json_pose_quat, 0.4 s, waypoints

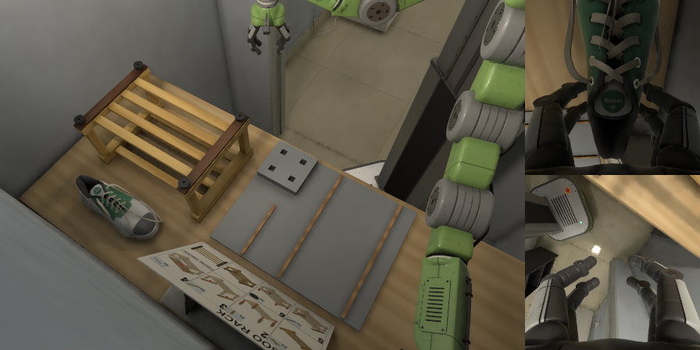R 409 -277 234, 0 0 -100, 96 -27 0, 44, tips 18 -30 147, 18 30 147, -18 30 147, -18 -29 146. L 387 643 113, 0 0 -100, 80 60 0, 71, tips 19 46 147, 18 -40 146, -18 -42 146, -18 43 146. Base. Camera 610 588 1024, -8 -49 -87, -97 24 -4
{"right": {"position": [0.409, -0.277, 0.234], "rotation": [0.000, -0.796, -0.605, 0.000], "gripper": 0.044, "thumb": [0.018, -0.030, 0.147], "index": [0.018, 0.030, 0.147], "middle": [-0.018, 0.030, 0.147], "ring": [-0.018, -0.029, 0.146]}, "left": {"position": [0.387, 0.643, 0.113], "rotation": [0.000, 0.445, 0.896, 0.003], "gripper": 0.071, "thumb": [0.019, 0.046, 0.147], "index": [0.018, -0.040, 0.146], "middle": [-0.018, -0.042, 0.146], "ring": [-0.018, 0.043, 0.146]}, "base": [0.000, 0.000, 0.000]}

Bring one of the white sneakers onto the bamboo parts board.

{"right": {"rotation": [0.001, -0.796, -0.605, -0.001]}, "left": {"position": [0.337, 0.571, 0.182], "rotation": [-0.003, 0.560, 0.829, 0.001], "gripper": 0.056, "thumb": [0.019, 0.024, 0.144], "index": [0.018, -0.006, 0.137], "middle": [-0.018, -0.008, 0.139], "ring": [-0.018, 0.007, 0.138]}}
